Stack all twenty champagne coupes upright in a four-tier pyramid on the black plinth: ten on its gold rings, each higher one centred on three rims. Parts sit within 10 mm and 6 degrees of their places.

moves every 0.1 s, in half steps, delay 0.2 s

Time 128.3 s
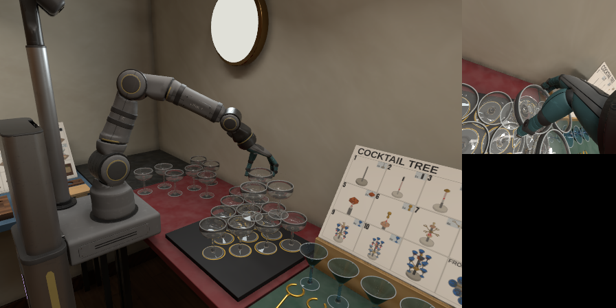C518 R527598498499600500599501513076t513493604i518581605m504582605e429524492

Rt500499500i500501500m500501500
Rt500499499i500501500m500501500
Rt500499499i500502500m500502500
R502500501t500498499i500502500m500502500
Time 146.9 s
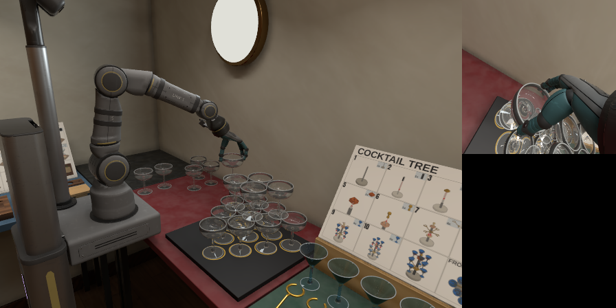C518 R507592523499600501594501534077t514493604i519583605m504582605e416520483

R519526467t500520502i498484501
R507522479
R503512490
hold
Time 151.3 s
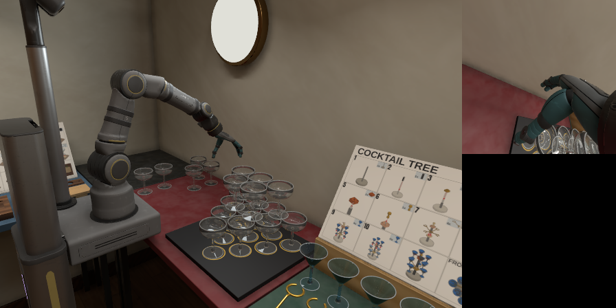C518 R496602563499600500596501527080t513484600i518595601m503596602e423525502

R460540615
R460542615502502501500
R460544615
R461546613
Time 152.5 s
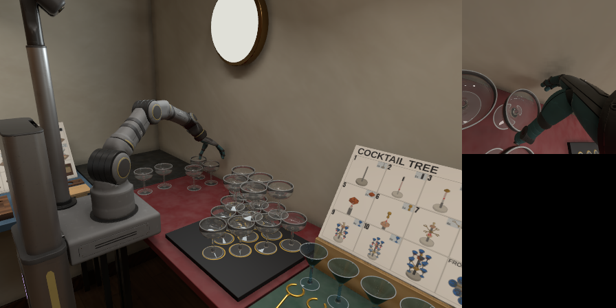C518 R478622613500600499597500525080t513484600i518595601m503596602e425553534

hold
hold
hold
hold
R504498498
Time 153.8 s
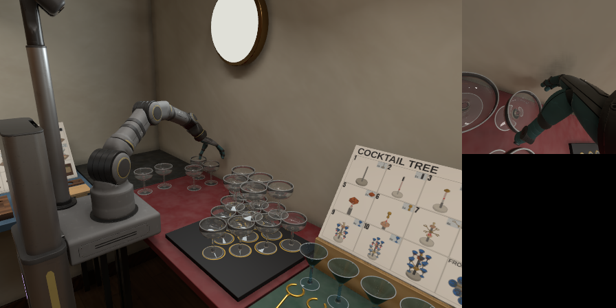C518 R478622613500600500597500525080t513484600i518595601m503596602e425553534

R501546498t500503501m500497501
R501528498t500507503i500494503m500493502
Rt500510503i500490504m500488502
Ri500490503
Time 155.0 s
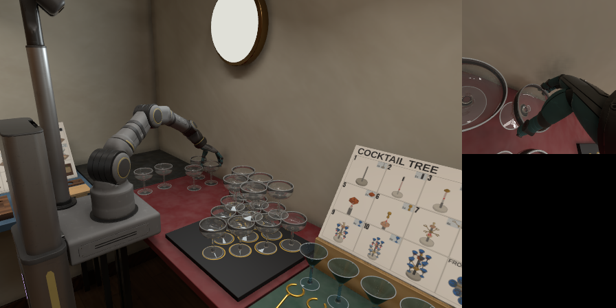C518 R478630613500600500597500525077t513493604i518583605m503583606e425556536

R502432497t501537501i499477500
R503404495500504500500
R503384490500510500500t502536502i499478500m500487499
R503372479500514500500t501534502i499479500
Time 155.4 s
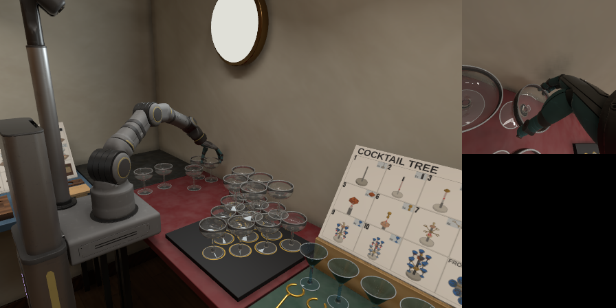C518 R478623613500600500597500525077t512492604i518581605m503582605e424552534

R504374465500518500500
R508386442500518500500t501533503i500479501m501488500
R510404421500520500500t501532503i500480501
R513424397500520500500t501531503
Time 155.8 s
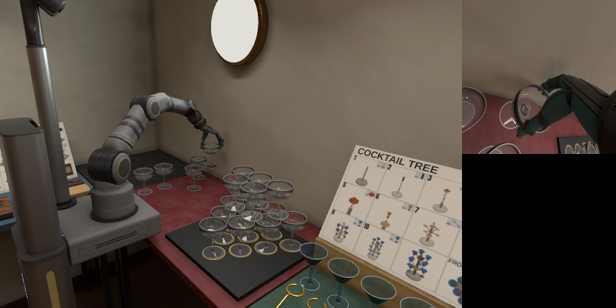C518 R478604611500600500598500518077t513492604i517582605m503582605e424547531

R514440382499520502500t501538501i499477500m501486499
R515452373499520502500t501540501i499476500
R517456369497520501500t501539501
R516460367498522499500i499475500m500485499
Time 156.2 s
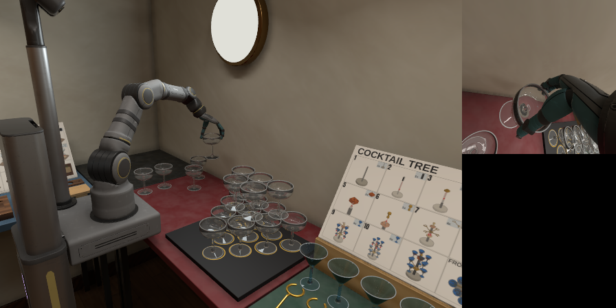C518 R480589593500600501600500505077t513492604i518582605m503583605e420531516

R516460367498522499500t501536501
R516462367499522502500i498476500
R516460367499520502500t501535502i498476501m500486500
R515460368499520502500
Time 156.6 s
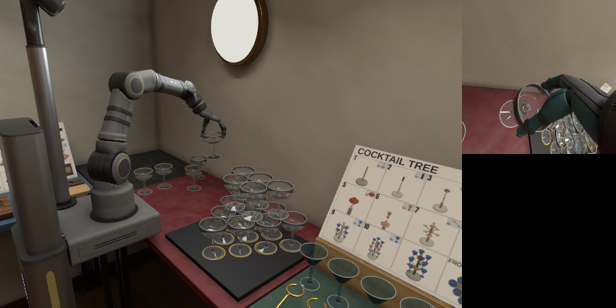C518 R483582570501600501600500492077t513493604i518583605m503583605e416523500

R515460368497520501500t501533502i499478501
R518462367497522501500
R518462367497522501500t501535502i500477501
R518462367498522499500
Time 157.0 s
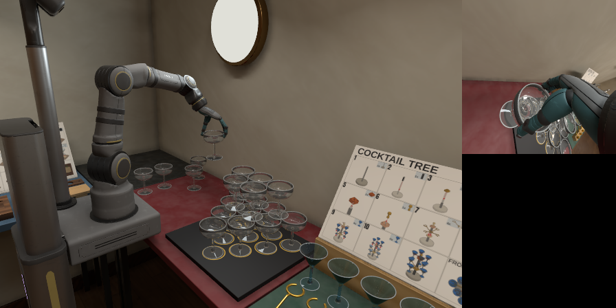C518 R485575548500600501598500481078t513493604i517583605m503583605e412519485

R515462368500520500500
R516464367500520500500
R516466367499520502500
R518472367497520501500
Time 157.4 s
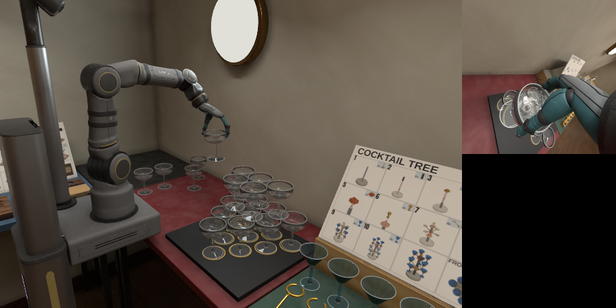C518 R488569525500600501595500469077t513493604i518583605m503583605e407519472

R518480367497520501500
R516488367497522501500
R516496367500522500500
R515504368500520500500
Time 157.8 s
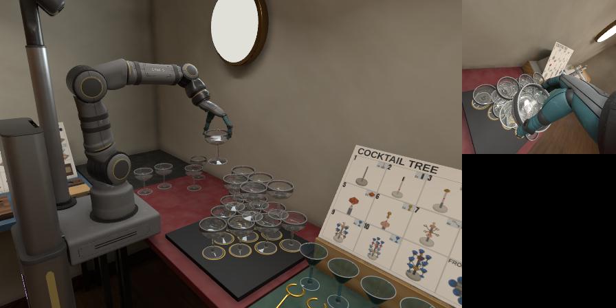C518 R490564505500600500591500459077t513493604i518583605m503583605e403521465

R516516375500520500500
R514538395497518501500e485508482
R511560419497518501500
R508590445498516499500
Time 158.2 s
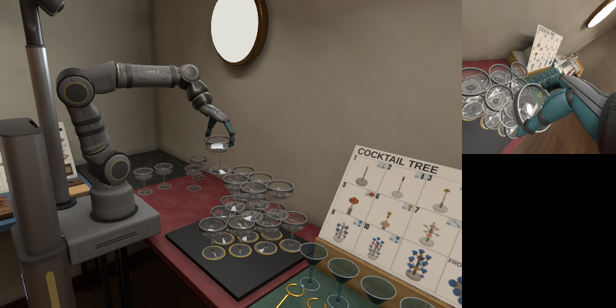C518 R493565479500600501585500447077t513493604i518583605m503583605e397523459

R506608465500518500500
R508612482500514500500
R511602493500512500500
R516580504
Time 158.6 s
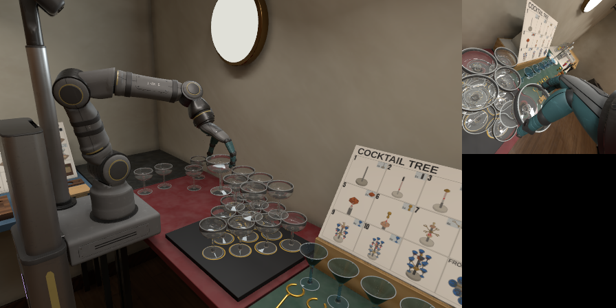C518 R494578470500600500580500440077t513493604i518583605m503583605e397523460

R519556511
R515532511
hold
R502502504
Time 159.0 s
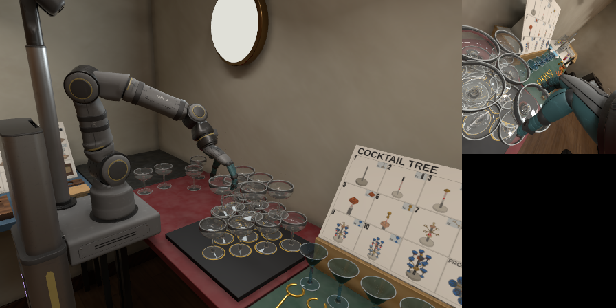C518 R497594470500600500576500435077t513493604i518583605m503583605e404520468

hold
hold
Ri498476500m501486499
hold
R501500503
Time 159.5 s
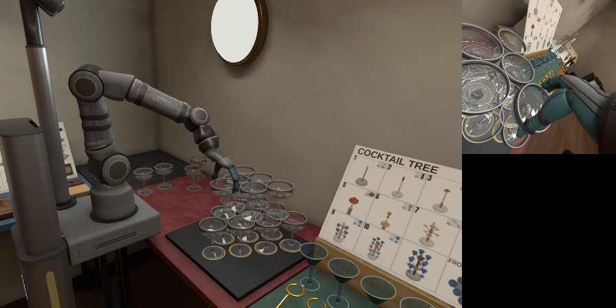C518 R497595471500600500576500435077t513493604i518583605m503583605e404520468

hold
Rt501537501i499475500m502486499
Rt501538501
Rm501485499
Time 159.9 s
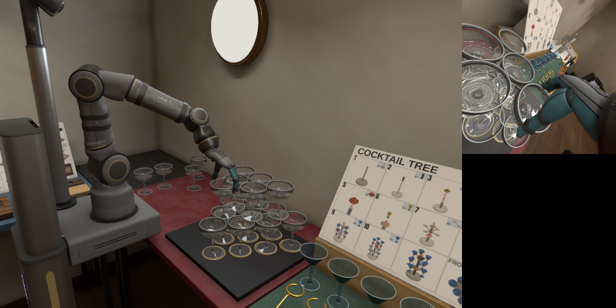C518 R497595471500600500576500435077t513493604i517582605m503583605e404520468

hold
R503500502t500536501i499476500m501486499
R508510502498500503500t500535502i499477501
R511520504499500506500
R511524504t500533502i499478501m501487500
R509522505t500525503i499483501m501490500
R503516502t500508502i500494501m500497500
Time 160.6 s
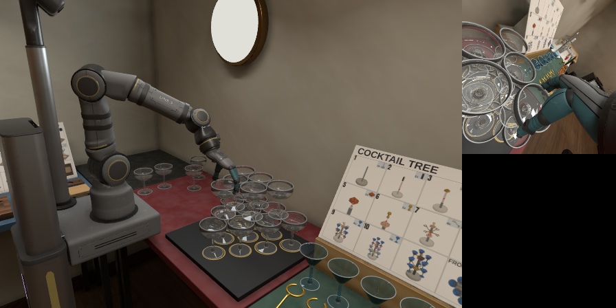C518 R498598471498600500576501435078t512492604i518582605m503583605e407519471

R502510501t500499500i500501500m500501500
Rt500499500i500501500m500501500
R502500501t500499500i500502500m500502500
Ri500502500m500502500
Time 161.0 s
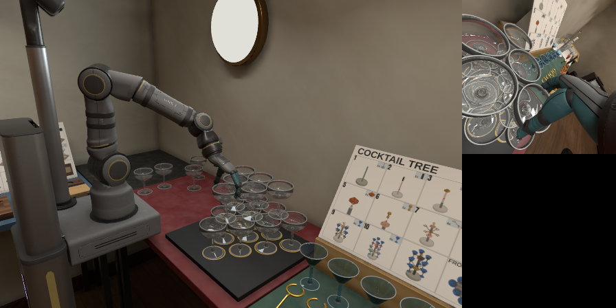C518 R499600472497600500576502435080t512490603i518584604m503584605e408519473

Rt500497498i499504500m500506499
Rt500492496i499510497m500508498
Rt500494496i500507497
Rt500498499i500503498
R502494501t500502501
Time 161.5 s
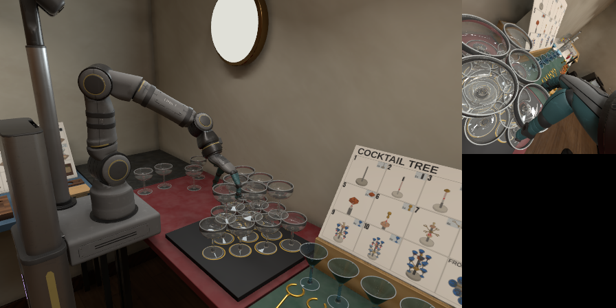C518 R499600472497600500576502435080t512485601i517592603m503591604e408519473

R500470500501500498500
R499442502500498496500
R495422509500496496500i500502498
R493420521499492497500t500498499i500505497m500502499e470508460
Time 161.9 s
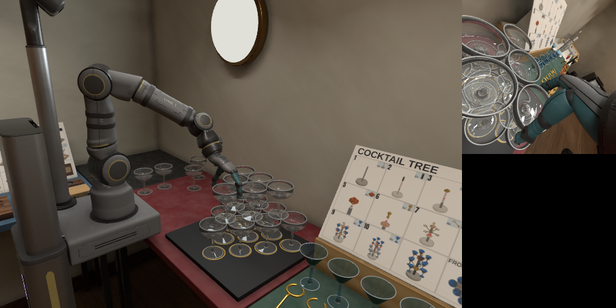C518 R499599472498600500576502435080t512485601i517590604m503593603e408519472

R485436547500488500500
R477456572500484500500m500502499
R469476600500482500500
R462488616500478500500
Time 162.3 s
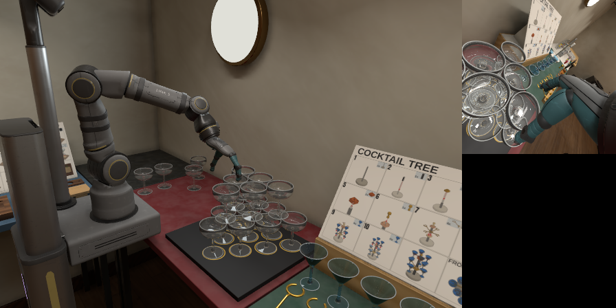C518 R497586475500600500579500439080t513485601i517591603m503594603e402521466

R457494625500476500500
R452498625501476503500
R449502625501476503500
R448508624502476501500
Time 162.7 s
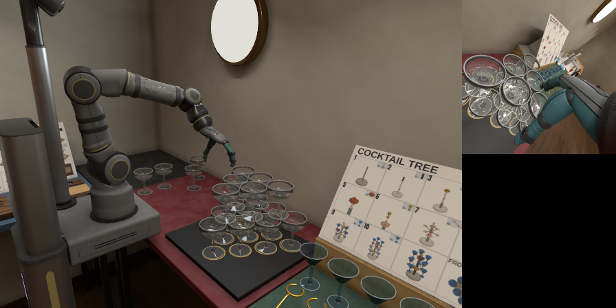C518 R491583493501600500586499449080t512484600i517592603m503595602e401521464

R446514623502476501500
R445522621502476501500
R444528618502476501500
R444532615500476500500
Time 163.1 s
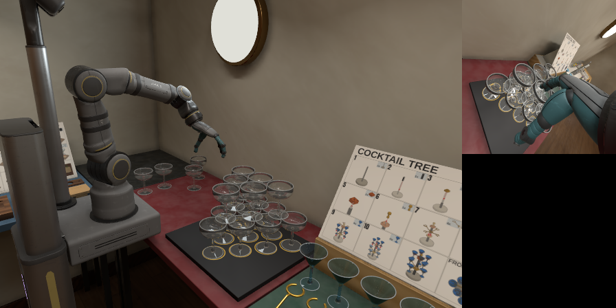C518 R482584515500600500592500461080t512484600i517592603m503595602e403520467

R440536613500476500500
R438538612502476501500
R437538611502476501500
R435536610502476501500
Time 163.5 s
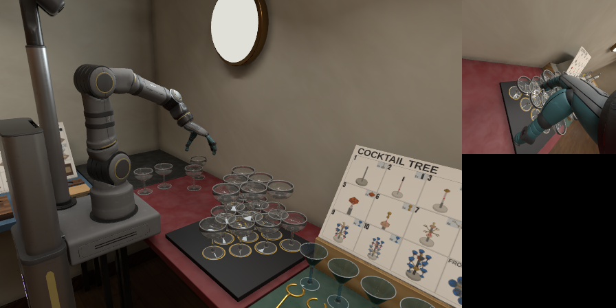C518 R472589535501600499597499475080t512484600i517592603m503595602e406519475

R432536608502476501500
R430538607502476501500
R426538605502476501500
R425538604502476501500
